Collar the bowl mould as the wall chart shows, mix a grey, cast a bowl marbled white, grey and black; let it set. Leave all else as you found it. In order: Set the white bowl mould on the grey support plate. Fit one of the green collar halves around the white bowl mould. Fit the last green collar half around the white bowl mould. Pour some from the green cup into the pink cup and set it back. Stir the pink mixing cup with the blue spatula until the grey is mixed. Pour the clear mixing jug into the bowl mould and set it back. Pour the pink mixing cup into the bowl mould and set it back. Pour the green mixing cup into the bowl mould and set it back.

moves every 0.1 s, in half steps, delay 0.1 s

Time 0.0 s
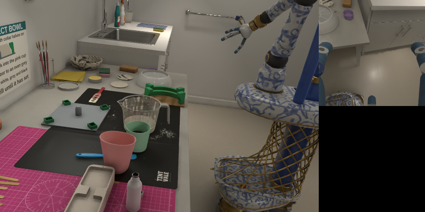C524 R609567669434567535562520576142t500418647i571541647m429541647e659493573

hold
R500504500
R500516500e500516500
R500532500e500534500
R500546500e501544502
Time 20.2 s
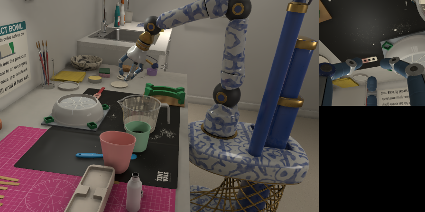C524 R474594536461591512428477434040t500471646i523514646m477514646e574511510

R607504569497498497500i501500500
R607504567493498492500
R607508567492498486500
R607510569489498482500
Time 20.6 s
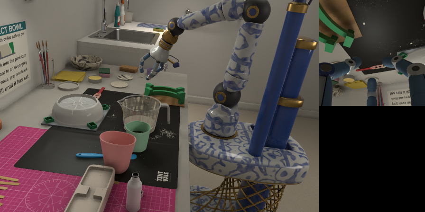C524 R497594551460591509429476434044t500470647i526515647m474515647e586512503

R605510569488498479500
R604510570486498475500
R600510567488500474500
R593510563488500474500
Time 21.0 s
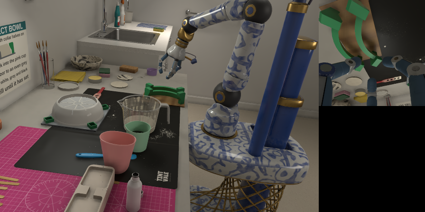C524 R519596565471596501427479435044t500470647i526515647m474515647e586511505

R580510554489498478500
R565508544491498482500
R549506532494498485500
R531504522495500489500
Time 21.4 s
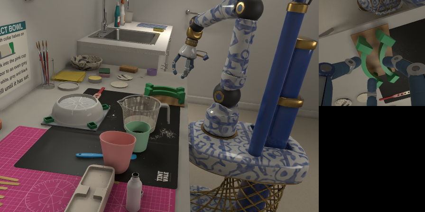C524 R537598576484599493425484436044t500470647i526515647m474515647e581511511

R513502511
hold
hold
R500500500
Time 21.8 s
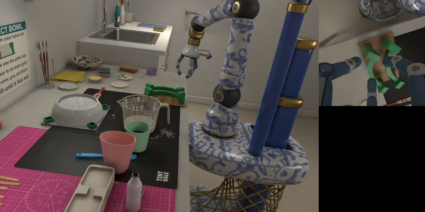C524 R541599578489599491424486436044t500470647i526515647m474515647e579511514

R498512501
R496536501500498500500
R494552502t500502499i497499499m503498499
R494554502502498499500t500507498i491495497m509495497
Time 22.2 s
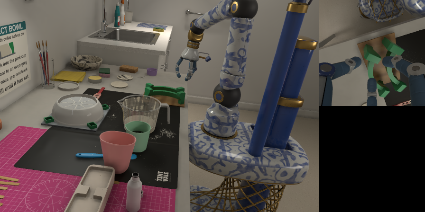C524 R540604579489599490425486435044t500470647i526515647m474515647e578511515

R496548499502498499500t500502499i497499499m503498499
R496540499t500507498i492495497m508495497
R496534499t500497502i504502502m496502502
R495530497t500497502i504502502
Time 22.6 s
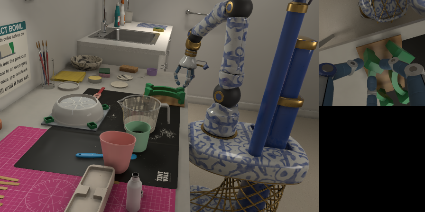C524 R539613579490599491426486435029t500476645i519511644m481511644e575511519

R497522497m495503502
R499512498
hold
hold
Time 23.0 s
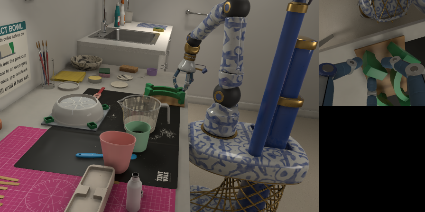C524 R539617578489599491426486435039t500472647i524514647m476514647e573512521

Rt500506500i496498500m505497500
Rt500512500i491495500m509494500
Rt500513500i490494500m511494500
Rt500503499i496498499m504498499
Rt500510494i488493493m514492492
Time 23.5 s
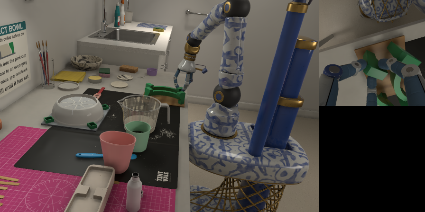C524 R539617578489599491426486435023t500482648i517510647m482510647e573512521

Rt500520487i476486483m526485481
Rt500524485i472484478m530483477
Rt500516491i478489485m523488485
hold
